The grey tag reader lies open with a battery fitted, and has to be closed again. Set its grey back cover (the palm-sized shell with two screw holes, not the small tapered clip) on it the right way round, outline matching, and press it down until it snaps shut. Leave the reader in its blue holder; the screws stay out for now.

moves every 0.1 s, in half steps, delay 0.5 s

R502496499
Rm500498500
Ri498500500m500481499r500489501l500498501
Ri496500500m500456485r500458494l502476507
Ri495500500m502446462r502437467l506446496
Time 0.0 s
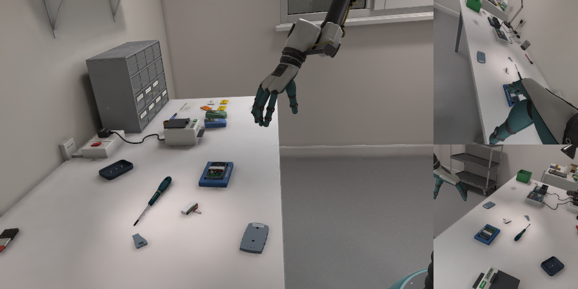C526 R534586461500600500420500440096t515488623i521606624m504606625r487607622l472604602e606493517

Rm502461457r503451448l507440468
Ri498500500m502484470l505463455
Rl501490466
Rm500499494
Rm500500496r500500498l500502495
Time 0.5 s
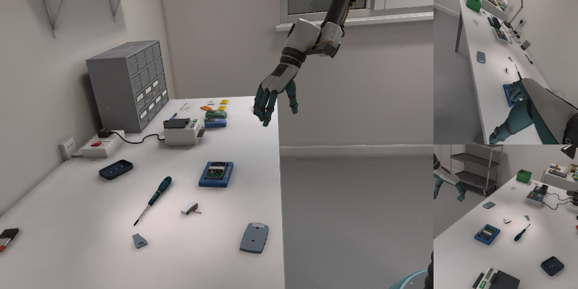C526 R534586461500600500420500440091t515488623i519605624m504582622r487588622l472597606e606493517

Rr500501496l501501497
R496494501501502502500r500501496
R489492505501504504500r500500498l500500499
R480492510502506508500r500500499
R473490515501510510500
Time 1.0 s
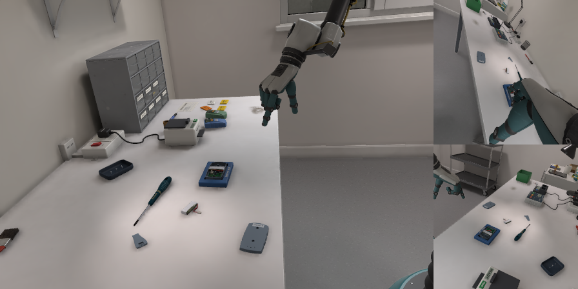C526 R534586461500600500420500440072t515488623i515605624m506544576r490539570l478538562e606493517

R466490519502514512500
R461488524502516514500
R458492526502518514500
R456494526501520516500
R455498522500524515500
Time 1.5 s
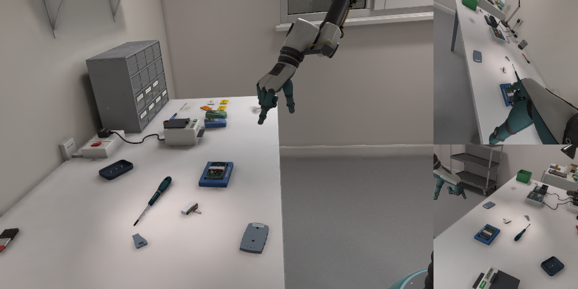C526 R531585462497600501418498443072t515488623i515606624m506544575r490540566l479539560e607494517

R456502520502526514500
R460508512502528512500
R463516503501528510500
R465522490498528507500
R469526474497528503500
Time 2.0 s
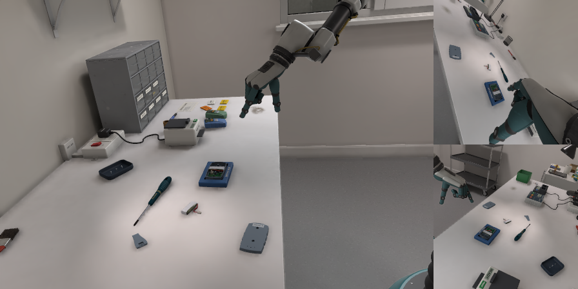C526 R521584468487599502412489454072t515488623i515606624m506544575r490540566l479539560e612506516

R472528458496526501500
R477528438495524497500
R480526420496522495500
R484522400496518493500
R487516385495514491500
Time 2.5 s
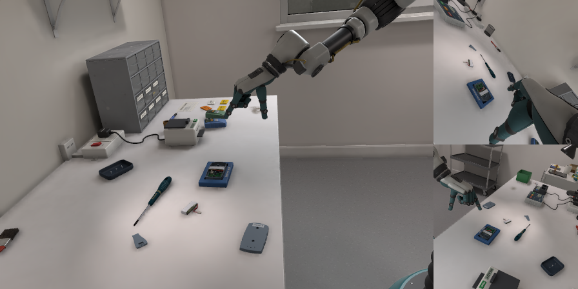C526 R510588470479598506404481478072t515488623i515606624m506544575r490540566l479539560e616526506

R490508373495510489500
R494496364495508489500
R497486361495504489500
R501476361495502491500
R504468363495500491500
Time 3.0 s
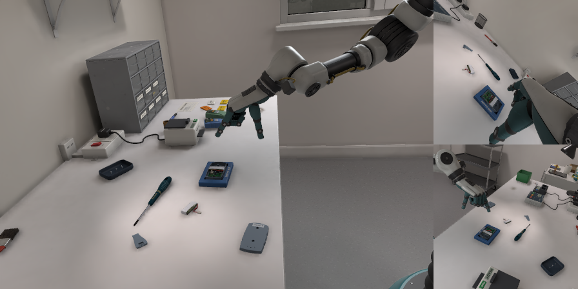C526 R505594455484598506401484495072t515488623i515606624m506544575r490540566l479539560e613544480

R508462370498498492500
R510460384498496492500
R512458396498494494500
R513460412499496496500
R511464428499496496500
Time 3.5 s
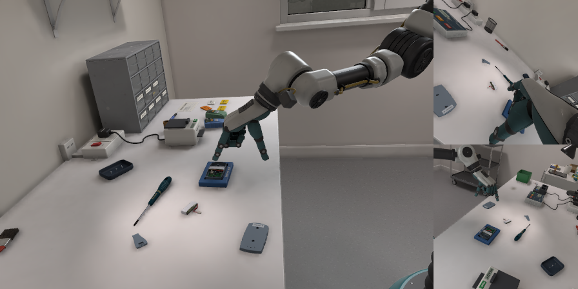C526 R503593419494600502400494501072t515488623i515606624m506544575r490540566l479539560e607547449

R511472448
R506478467499498498500
R505488484500498500500
R503494495
hold
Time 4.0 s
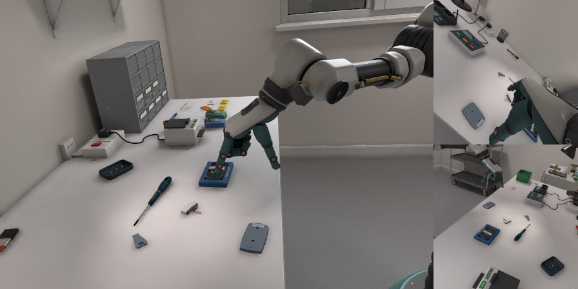C526 R506584393499600500400499498072t515488623i515606624m506544575r490540566l479539560e604542427

hold
hold
hold
R504494501
R506492500
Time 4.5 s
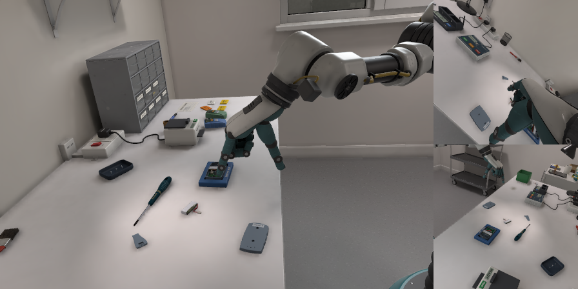C526 R506581387500600500400500497072t515488623i515606624m506544575r490540566l479539560e604540422

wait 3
R504498499
R504508499e498510501
R504526499e498526501
R502546499e498542501
R503558501e498550501
R502550499e498550501
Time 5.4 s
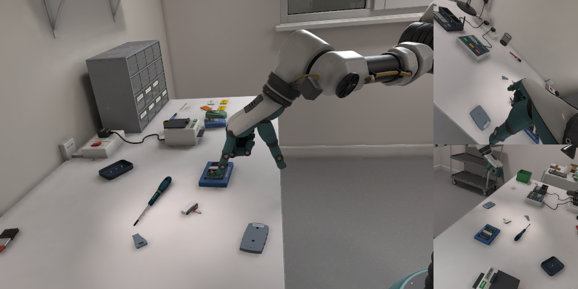C526 R507581387500600500400500497072t515488623i515606624m506544575r490540566l479539560e604540422

R502542499e498548501
R502534499500500500500e498548501
R504536499e498548501
R502538499e498548501
R502532499e498550501
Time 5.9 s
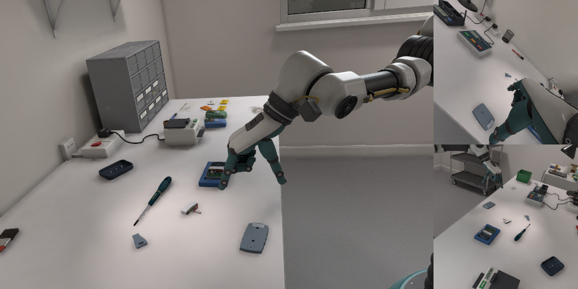C526 R507591387500600500400500497072t515488623i515606624m506544575r490540566l479539560e604547422

R502516499e496540501
hold
hold
hold
hold
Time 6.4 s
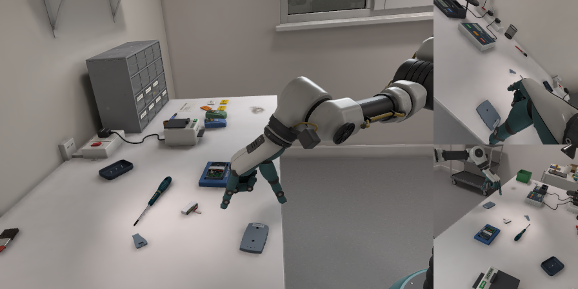C526 R507602387500600500400500497072t515488623i515606624m506544575r490540566l479539560e604559422

hold
R503508501500508500500t500505501i500495501
R502518499501516502500t500512502i500489502
R502532499501524502500t500514501i500486500
R504540499500530500500t500511498i500487494
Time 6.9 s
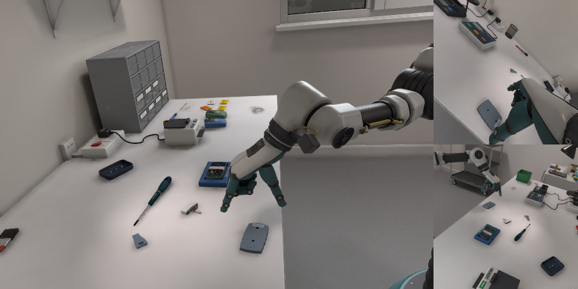C526 R507603386500600500400500497072t515488623i515606624m506544575r490540566l479539560e604564422

R503542501500534500500t500509492i500493495
R503540501500534500500t500505494i500497495
R503534501501528502500t500504500i500497501
R502522499501520502500t501499500i499499498
R504512499t500500498
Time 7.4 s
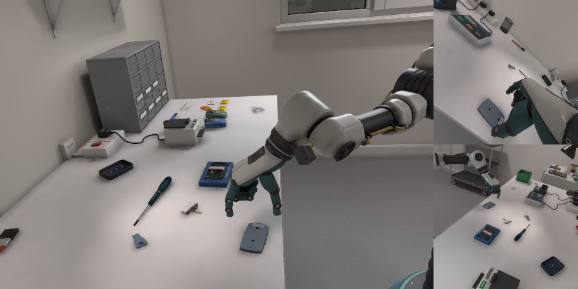C526 R507608387500600500400500508052t515501625i515591625m506544575r490540566l479539560e604563420

R502502499500504500500t497500497i500501498
Rt499501498
Rt500500499
hold
hold
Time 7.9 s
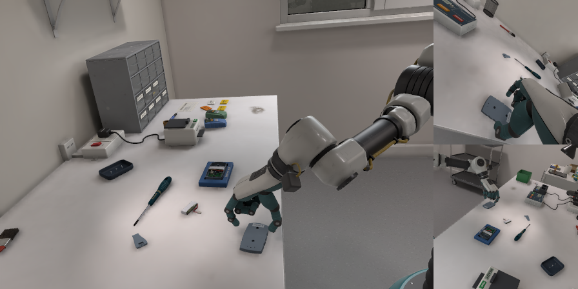C526 R507617387500600500405500531041t516508620i515584619m506544575r490540566l479539560e603560416

R503510501
R503522501
R503530501
R502526499
R502522499
R502516499
R504508499
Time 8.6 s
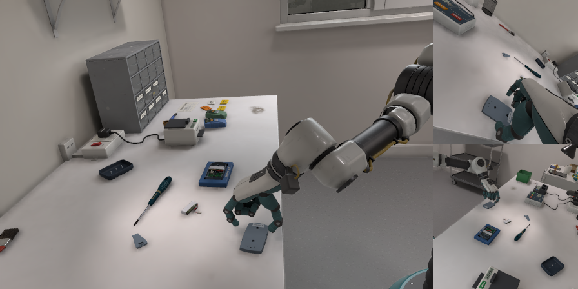C526 R507618387500600500405500532041t515508617i515585618m506544575r490540566l479539560e602560415

hold
R504500501
hold
hold
R504506501t501505493i500495493
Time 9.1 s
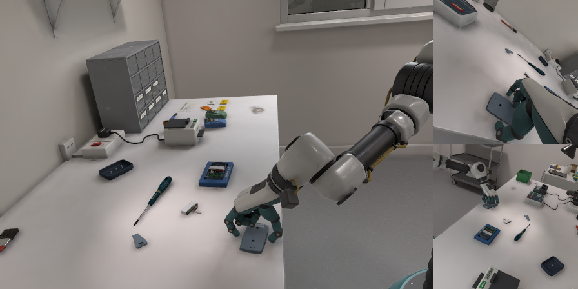C526 R507625387500600500405500532041t515508617i515585618m506544575r490540566l479539560e601558414

R504512501
R503516501t500505493i500496493
R502512499t501504495i501496495
Rt501504497i501496497
Rt501505499i501496499
Rt500501500i500499500m500500499
